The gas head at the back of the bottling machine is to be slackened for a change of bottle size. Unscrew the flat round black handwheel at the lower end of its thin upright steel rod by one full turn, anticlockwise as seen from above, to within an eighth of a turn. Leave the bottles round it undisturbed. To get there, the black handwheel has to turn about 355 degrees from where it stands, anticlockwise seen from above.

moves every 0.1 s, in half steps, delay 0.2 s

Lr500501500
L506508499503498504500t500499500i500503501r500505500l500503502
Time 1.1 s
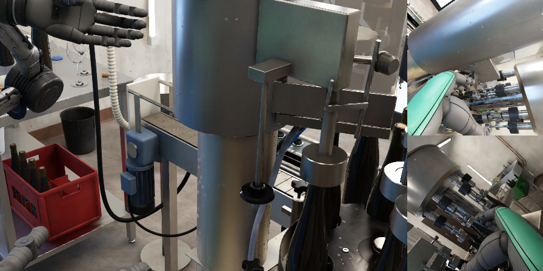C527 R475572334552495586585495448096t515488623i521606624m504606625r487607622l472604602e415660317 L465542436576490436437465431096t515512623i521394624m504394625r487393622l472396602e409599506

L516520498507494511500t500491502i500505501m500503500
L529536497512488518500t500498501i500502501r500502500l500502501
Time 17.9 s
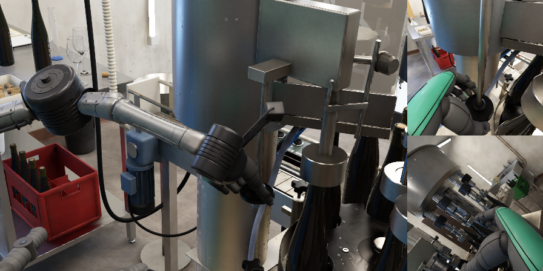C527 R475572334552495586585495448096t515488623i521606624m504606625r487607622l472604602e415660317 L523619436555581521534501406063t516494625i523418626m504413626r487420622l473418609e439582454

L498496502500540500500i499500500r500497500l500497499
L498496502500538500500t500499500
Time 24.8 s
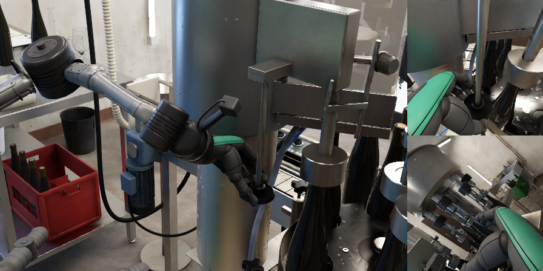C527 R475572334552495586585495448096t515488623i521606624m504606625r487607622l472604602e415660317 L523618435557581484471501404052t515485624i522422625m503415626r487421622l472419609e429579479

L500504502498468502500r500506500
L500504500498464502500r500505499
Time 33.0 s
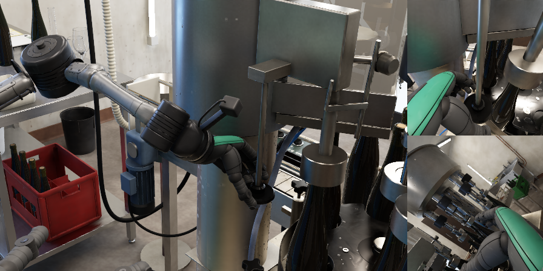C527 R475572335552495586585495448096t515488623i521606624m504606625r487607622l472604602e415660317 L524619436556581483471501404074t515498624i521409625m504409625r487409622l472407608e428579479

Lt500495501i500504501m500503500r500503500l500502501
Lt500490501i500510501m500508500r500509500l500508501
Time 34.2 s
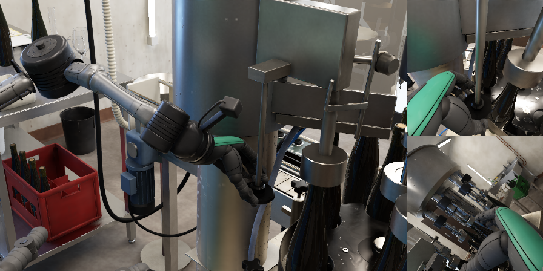C527 R475572334552495586585495448096t515488623i521606624m504606625r487607622l472604602e415660317 L524619436557581485475501403054t514487624i522418626m504416625r487421622l473419609e429579478

L500504500500464502500t505467492i498514498m500515497r501505499
L500504500498464502500
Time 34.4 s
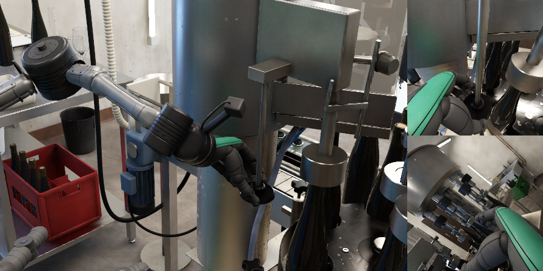C527 R475572334552495586585495448096t515488623i521606624m504606625r487607622l472604602e415660317 L524618436559581493487501401052t513486625i522423625m504416626r487423622l473423609e432578473

L500504500498464502500t505468493i498513498
L500504500498464502500t505469493i498512498r500503500
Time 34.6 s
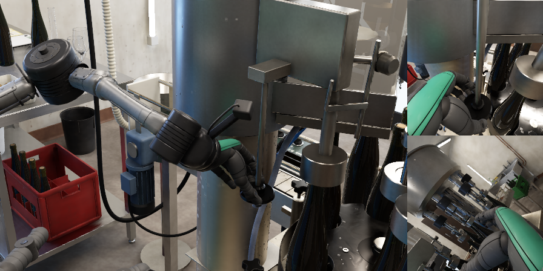C527 R475572334552495586585495448096t515488623i521606624m504606625r487607622l472604602e415660317 L524618436559581501500501400052t514486625i522423625m504417626r487424621l473423609e434578468

L500504500498464502500t505471494i498511498m501513497
L500504500498464500500t504472494i498510498
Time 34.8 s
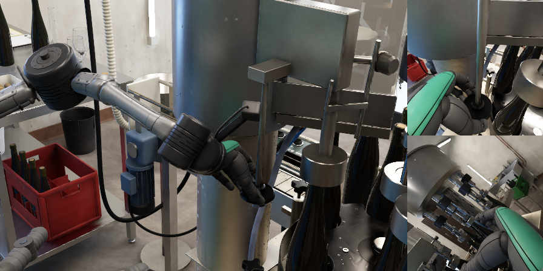C527 R475572334552495586585495448096t515488623i521606624m504606625r487607622l472604602e415660317 L524618436559581508513501401052t514487625i522423625m503417626r487424621l473423609e436579462

L502504500498464500500t504473494
L502504502498464502500t503474495i498509499m501512497
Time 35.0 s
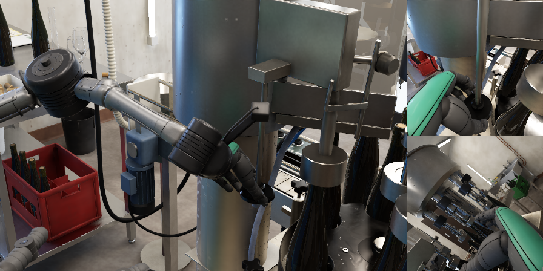C527 R475572334552495586585495448096t515488623i521606624m504606625r487607622l472604602e415660317 L524618435557580516525501403052t515487625i522423625m504417626r487425622l473423609e438580457

L502504502498462500500
L502504500498462500500t504471494i498509499
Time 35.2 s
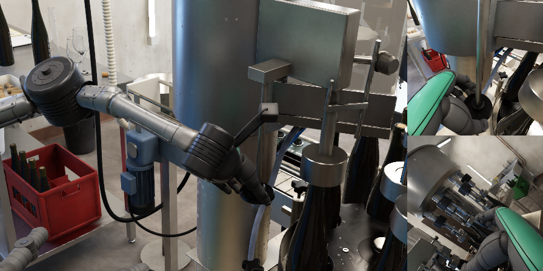C527 R475572334552495586585495448096t515488623i521606624m504606625r487607622l472604602e415660317 L524618435554581523538501407052t515487625i522424625m504417626r487425622l473423609e439582450

L500504502496466500500r501503500
L500504502496480500500
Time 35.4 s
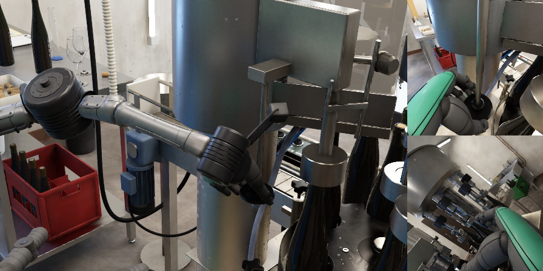C527 R475572334552495585585495448096t515488623i521606624m504606625r487607622l472604602e415660317 L524618435551580531550502413052t515487625i522424625m504417626r487425622l473423609e440585441

L500504504498492500500
hold
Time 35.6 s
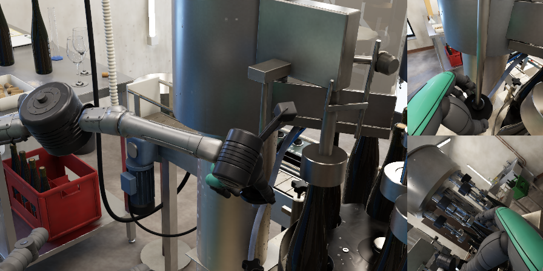C527 R475572334552495585585495448096t515488623i521606624m504606625r487607622l472604602e415660317 L524618435548581534557501418052t515487625i522424625m504417626r487425622l473423609e441588435

Lr500501499
Lt502478496i498507499m500509498r500501500
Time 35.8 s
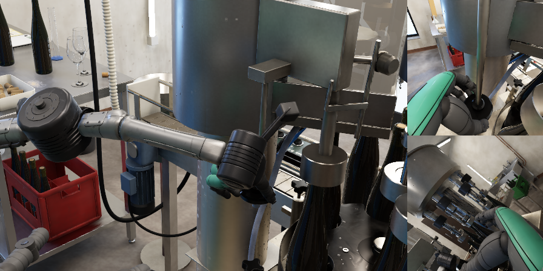C527 R475572334552495586585495448096t515488623i521606624m504606625r487607622l472604602e415660317 L524618435548580535558501418052t516488625i522424625m504418626r488425622l473423609e441588434

L498504504t501492500i499502500m500503500r500501500
Lt500501500i500499500m500499500r500500501l500499500
Lt500501500i500498500m500498500r500498500l500498500
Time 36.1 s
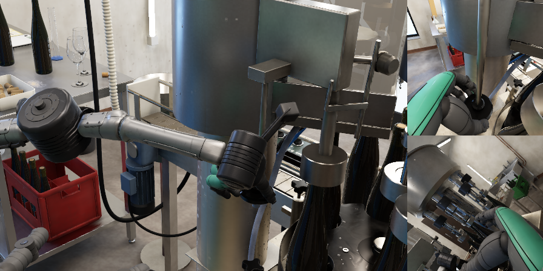C527 R475572334552495586585495448096t515488623i521606624m504606625r487607622l472604602e415660317 L524618435548580535558502418052t516488625i522424625m504418626r487425622l473423609e441588435

L496504501t500501500i500496500m500497500r500497500l500497500
L496504500t500501500i499495500m500497500r500496500l500497500
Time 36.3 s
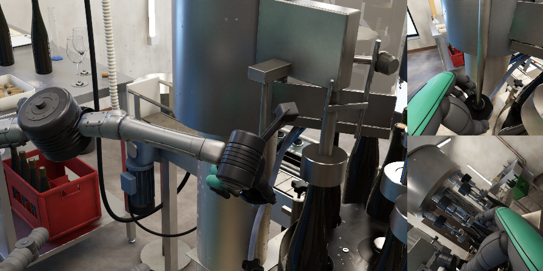C527 R475572334552495586585495448096t515488623i521606624m504606625r487607622l472604602e415660317 L524618435548580535558501418054t516490625i523425625m504417626r487425622l473423609e441588435

L494500497t500504500i499489501m500494500r500493500l500493500
L491488495498504500500t499508499i499482500m500490499r500486500l501490500
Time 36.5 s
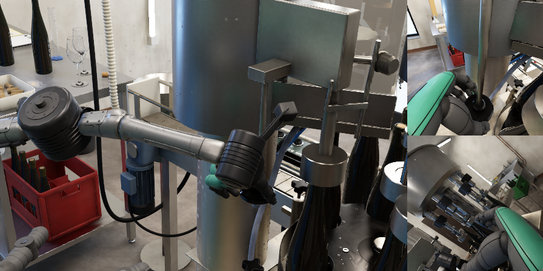C527 R475572334552495586585495448096t515488623i521606624m504606625r487607622l472604602e415660317 L523618435548580535558501418058t516492625i523424625m504415626r487423622l472421609e441588436

L485472492498508500500t499512499i498477499m500487499r500484500l500487498
L470450484498512500500t499508500i499487500m500491500r500487499e482440532
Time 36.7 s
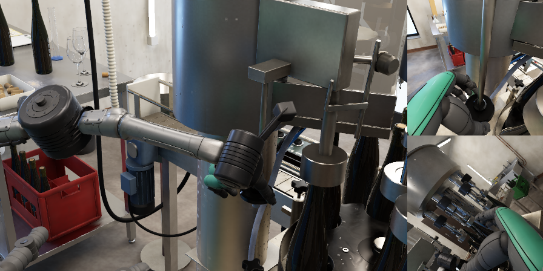C527 R475572334552495586585495448096t515488623i521606624m504606625r487607622l472604602e415660317 L522618435548581535558501418064t516494625i522418625m504412626r487419622l472417609e440586437

L455436476498516500500t500504500i499496500m500497500l500493497e469420539
L444428477500518500500i500503500m500502500e463420540
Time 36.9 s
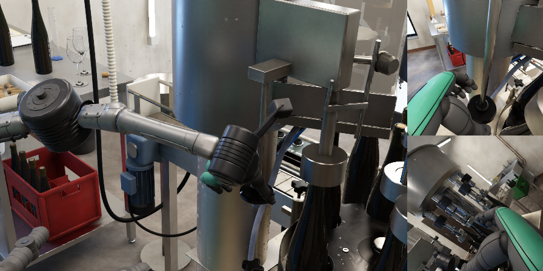C527 R475572334552495586585495448096t515488623i521606624m504606625r487607622l472604602e415660317 L521615434549581532555500416082t515501624i522403625m504404625r487408622l473408608e439581441

L444430481500518502500t500499500i500503500m500502500r500499500l499495498e461430536
L451442486500516502500e464446530
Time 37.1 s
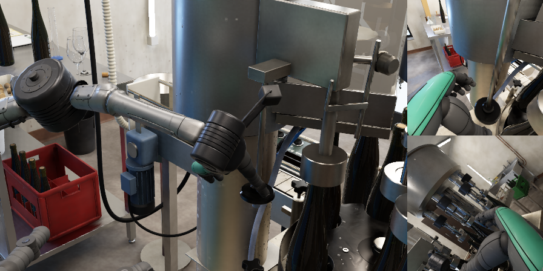C527 R475572334552495586585495448096t515488623i521606624m504606625r487607622l472604602e415660317 L514605430552580528548500412085t515503624i521403625m504403625r487404621l473407608e435572445

L463454491500512502500e471460521
L480478496e483480510
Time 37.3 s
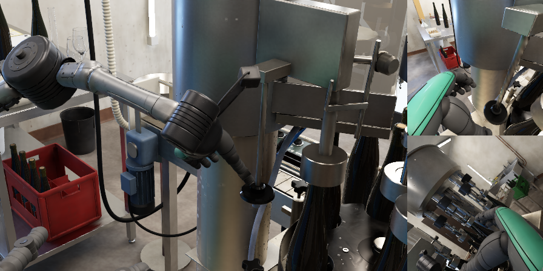C527 R475572334552495586585495448096t515488623i521606624m504606625r487607622l472604602e415660317 L508599429554581525542500409084t515503624i521404625m504404625r487404621l472404607e431566449

L494490499500502500500
hold
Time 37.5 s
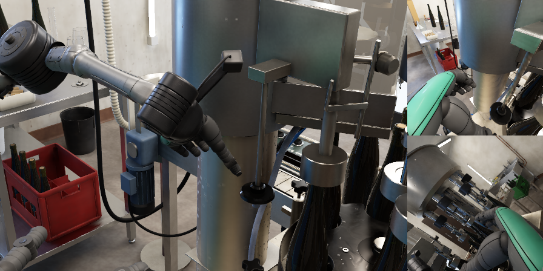C527 R475572334552495586585495448096t515488623i521606624m504606625r487607622l472604602e415660317 L506596428554581524540501408084t515503624i521404625m504404625r487404621l472403606e429563450

hold
hold
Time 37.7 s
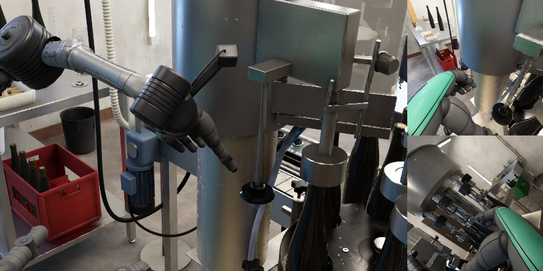C527 R475572334552495586585495448096t515488623i521606624m504606625r487607622l472604602e415660317 L506596428554581524539501408084t515503624i521404625m504404625r487404621l472403606e429563450

L500500500
hold
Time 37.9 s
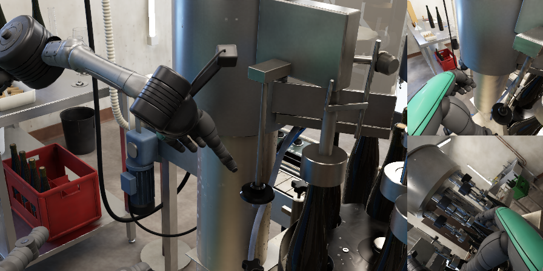C527 R475572334552495586585495448096t515488623i521606624m504606625r487607622l472604602e415660317 L506596428554581524539501408084t515503624i521404625m504404625r487404621l472403606e429563450

hold
hold
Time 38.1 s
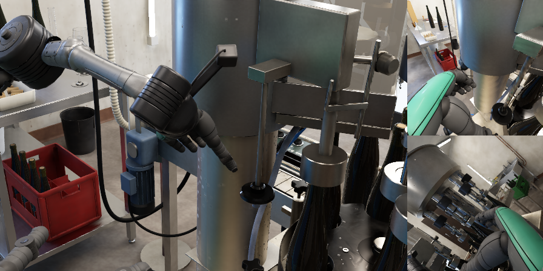C527 R475572334552495586585495448096t515488623i521606624m504606625r487607622l472604602e415660317 L506596428554581524539501408084t515503624i521404625m504404625r487404621l472403606e429563450

hold
hold
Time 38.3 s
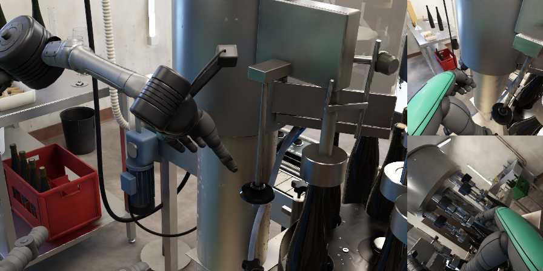C527 R475572334552495586585495448096t515488623i521606624m504606625r487607622l472604602e415660317 L506596428554581524539501408084t515503624i521404625m504404625r487404621l472403606e429563450

hold
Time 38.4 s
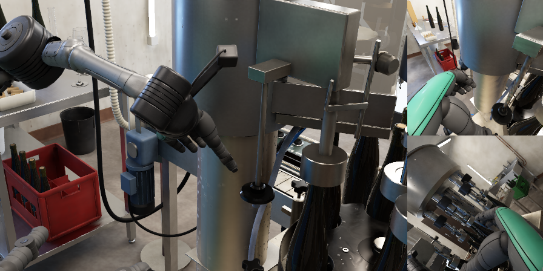C527 R475572334552495586585495448096t515488623i521606624m504606625r487607622l472604602e415660317 L506596428554581524539501408084t515503624i521404625m504404625r487404621l472403606e429563450

hold
hold
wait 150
done
